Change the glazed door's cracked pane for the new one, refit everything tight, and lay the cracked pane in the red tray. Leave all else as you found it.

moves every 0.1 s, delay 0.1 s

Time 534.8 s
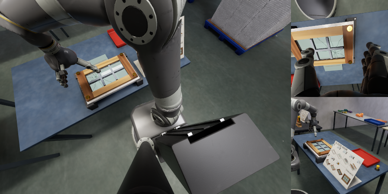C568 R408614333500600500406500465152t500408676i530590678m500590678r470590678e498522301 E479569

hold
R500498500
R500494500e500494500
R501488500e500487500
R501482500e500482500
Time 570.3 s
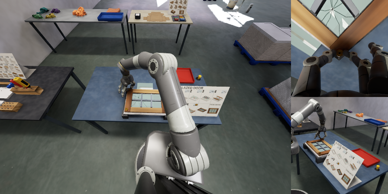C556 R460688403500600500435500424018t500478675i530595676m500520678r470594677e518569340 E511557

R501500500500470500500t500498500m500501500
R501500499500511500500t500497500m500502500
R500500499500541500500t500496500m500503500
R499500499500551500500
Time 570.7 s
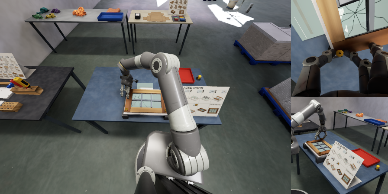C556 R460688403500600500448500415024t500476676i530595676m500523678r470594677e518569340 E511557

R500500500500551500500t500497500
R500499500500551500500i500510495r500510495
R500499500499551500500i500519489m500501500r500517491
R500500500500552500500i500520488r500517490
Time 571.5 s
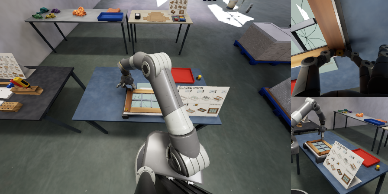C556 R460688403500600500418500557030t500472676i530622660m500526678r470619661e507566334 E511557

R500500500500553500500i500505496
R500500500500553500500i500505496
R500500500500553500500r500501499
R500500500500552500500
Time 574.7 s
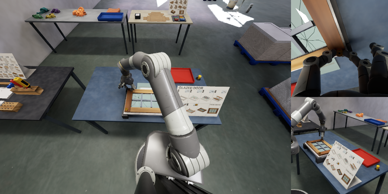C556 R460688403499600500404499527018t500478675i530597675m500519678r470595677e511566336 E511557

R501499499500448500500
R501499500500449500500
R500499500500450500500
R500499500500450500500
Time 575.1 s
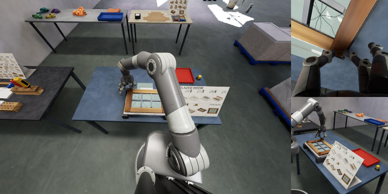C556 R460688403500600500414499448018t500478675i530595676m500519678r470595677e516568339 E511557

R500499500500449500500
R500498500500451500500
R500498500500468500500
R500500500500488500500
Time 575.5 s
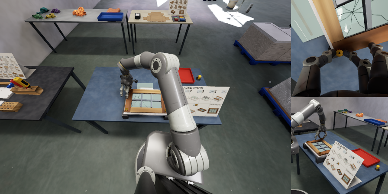C556 R460687403500600500472500404018t500478675i530595676m500519678r470595677e520570341 E511557

hold
hold
R501492500
R500484500t500514495m500476490
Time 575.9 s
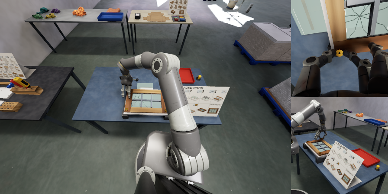C556 R460687403500600499477499403018t500478675i530595676m500519678r470595677e520569341 E511557

R499474499
R497469498500502500500
R490478496500513500500t500513495m500477490
R481492494500525500500
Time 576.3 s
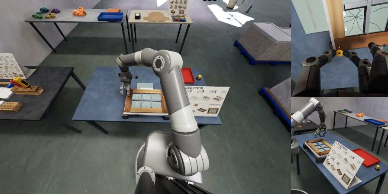C556 R458676402500600500473500404018t500478675i530595676m500519678r470595677e520564338 E511557

R474504493500532500500m500478491
R472510492500535500500
R472512491500536500500
R471511491500536500500
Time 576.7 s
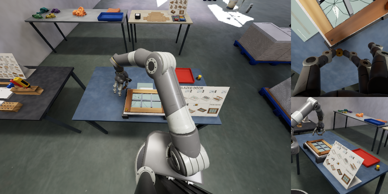C556 R447678399500600500429499429018t500478675i530595676m500520678r470595677e509567336 E511557

R471512491500536500500
R472513491500536500500
R472512491500536500500
R471511491500536500500
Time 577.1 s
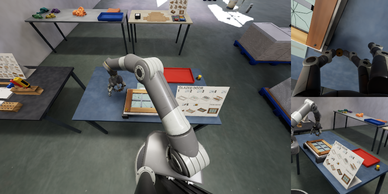C556 R434684395500600499402500478018t500478675i530595676m500520678r470595677e497573334 E511557

R471511491501536500500
R471512491501536500500
R472512491500536501500
R472512492500536501500
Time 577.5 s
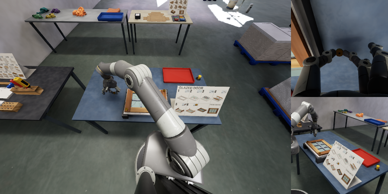C556 R421689392500600500406500534018t500478675i530595676m500520678r470595677e486581330 E511557

R473512492500536500500
R474513492500534500500
R478521493501528500500
R484530495501519500500
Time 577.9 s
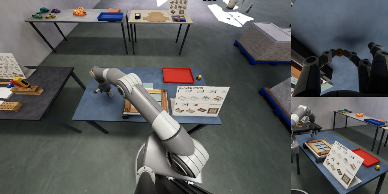C556 R409695388500600499437501578018t500478675i530595676m500520678r470595677e476592327 E511557

R491535497500510501500
R497535499
R501526501
R501516501
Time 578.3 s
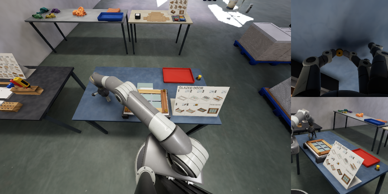C556 R405710387500600499449501586018t500478675i530595676m500519678r470595677e473604327 E511557

R501507500
hold
R500500500
hold
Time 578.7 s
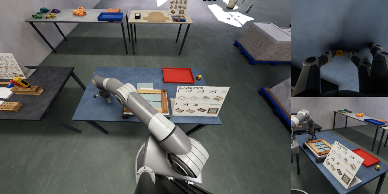C556 R405713387500600500448500586018t500478675i530595676m500519678r470595677e473605327 E511557

Rt500509497m500483494
Rt500503499m500494498
Rt500499500m500501500
Rt500498500m500502500
R500499500t500497500m500503500
R500490500t500496500m500504500
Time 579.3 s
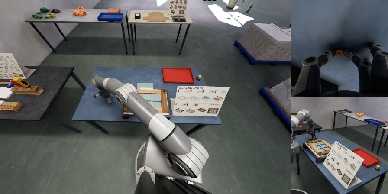C556 R405713387500600500448500586023t500476675i530595676m500522678r470595677e473605327 E511557

R500477500t500491500i500514493m500509500r500514492
R501462500t500493500i500517491r500521488
R503452499i500520488m500505500r500522486
R513449497500501500500i500517488r500514490
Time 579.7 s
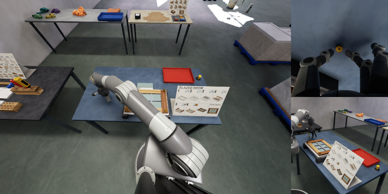C556 R405700387499600500448500586038t500468676i530608669m500530678r470611668e475593326 E511557

R525454493500503499500i500513490r500506495
R537470489499506499500r500505496
R545486487499508500500i500504497r500505496
R550493486499509499500i500502498r500505496
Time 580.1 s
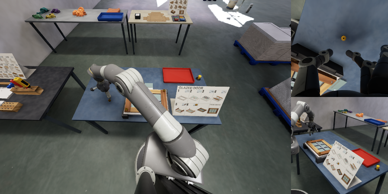C556 R418684384499600500454499589040t500467676i530623658m500530678r470619662e486569323 E511557

R555493484499510499500r500504496
R557493483499510499500r500503497
R558493483499509499500i500505496
R557494484499509499500i500505496
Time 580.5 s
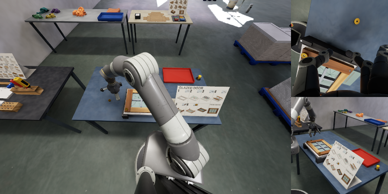C556 R442681376499600500468499595040t500467676i530620661m500530678r470624658e499551317 E511557

R556494484499509500500
R557493483499509500500
R558493483499510499500
R557494484499510499500
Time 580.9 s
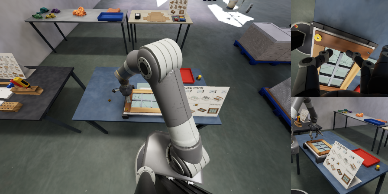C556 R468678368499600500482499598040t500467676i530625657m500530678r470624657e512539309 E511557

R556494484499509499500
R557493484499509499500
R557493484500509499500
R558493484500509499500
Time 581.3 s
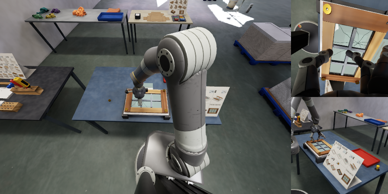C556 R493675360499600500496500600040t500467676i530625657m500530678r470624657e524530301 E511557

R557493483499510499500
R557494484499510499500
R557494484499509500500
R557494484499509500500
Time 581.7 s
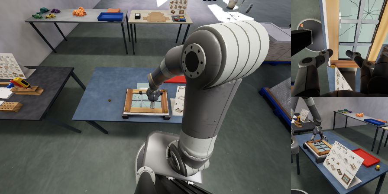C556 R519672352499600500511500599040t500467676i530625657m500530678r470624657e534525291 E511557

R557494484499510499500
R546506486499508499500
R531526491500505499500
R516536496
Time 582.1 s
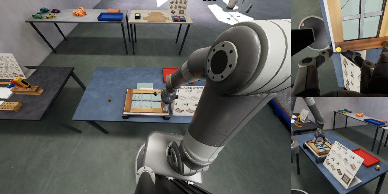C556 R541674346499600500524500597040t500467676i530625657m500530678r470624657e540524291 E511557

R505534499
R501524500500500499500
R500515500
R499508500
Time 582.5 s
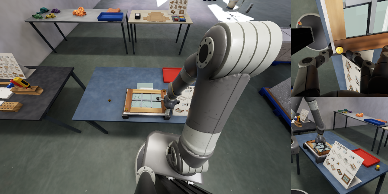C556 R544687345500600499525501597040t500467676i530625657m500530678r470624657e540529302 E511557

hold
R500500500
hold
hold
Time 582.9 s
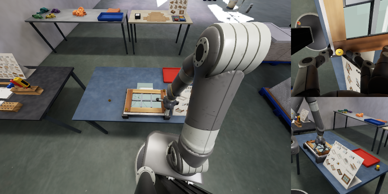C556 R543688345500600500525500597040t500467676i530625657m500530678r470624657e540530303 E511557

R500501500
R500502500m500499500
Rt500509500m500491500
Rt500511500m500488500
Rt500511500m500488500
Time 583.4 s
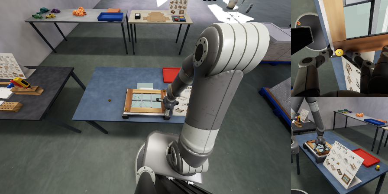C556 R543689345500600500525500597032t500471676i530625657m500526678r470624657e540530303 E511557

Rt500502500i500499500m500496499
Rt500508497i500497503m500486494r500495504
Rt500516493i500493506m500475488r500493506
Rt500520492i500493506m500470486r500492506
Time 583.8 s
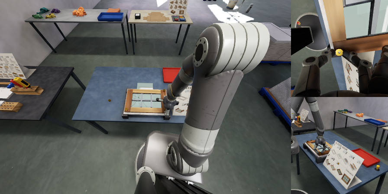C556 R543689345500600500525500597020t500476676i530624658m500519678r470622659e540530303 E511557

Ri500491507r500492506
R500500499500486500500t500519492i500493505r500492506
R500500500500464500500i500496503r500492505
R500500500500450500500i500499501m500471486r500492505
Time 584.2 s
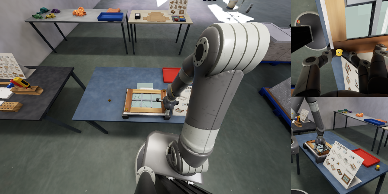C556 R543689345500600500508500600018t500478675i530609670m500519677r470612666e542530303 E511557

R500500499500447500500r500492505
R501500499500447500500i500499500r500492505
R501500499500447500500i500499500r500492505
R501500499500447501500i500499500r500492504
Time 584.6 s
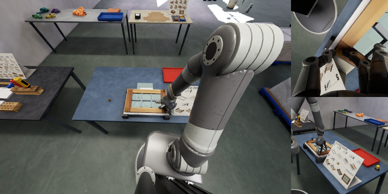C556 R543689345500600500432500574018t500478675i530607671m500519677r470603672e549530303 E511557

R501500499500447501500t500518493i500495503
R501500499500447500500i500493504r500496502
R501500499500447500500
R502500500500447500500
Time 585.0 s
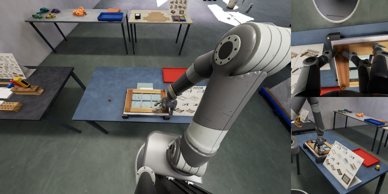C556 R543689345500600500400500499017t500478675i530602673m500519677r470596676e556531303 E511557

R502500500500447500500t500517493i500498501m500472487r500499500
R502500500500448500500t500508497i500499500m500486495
R502500500500448500500t500499500i500501500m500499500r500501500
R502500500500476500500t500498500i500502499m500501500
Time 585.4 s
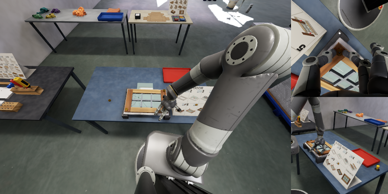C556 R543689345500600500433500425018t500478675i530599674m500520678r470595676e564532302 E511557

R501500500500521500500t500497500m500501499
R500501500500547500500t500496500m500501499
R500500500500553500500t500497500
R500500500500554500500t500499500
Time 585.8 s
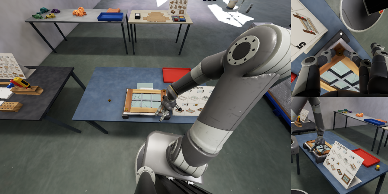C556 R544689345500600500413500451025t500475675i530601674m500523677r470596676e559531302 E511557

R500500500500554500500
R500500500500553500500
R500499500499553500500
R501500500499553500500
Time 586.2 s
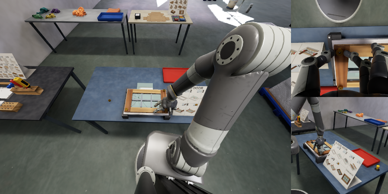C556 R543689345500600500405500532026t500474675i530601674m500523677r470596676e552530303 E511557

R500500500500553500500t500498501i500506497m500501501r500507496
R500500500500553500500t500502501i500523483m500497501r500529481
R500500499500553500500
R500500500500553500500t500504501m500495500
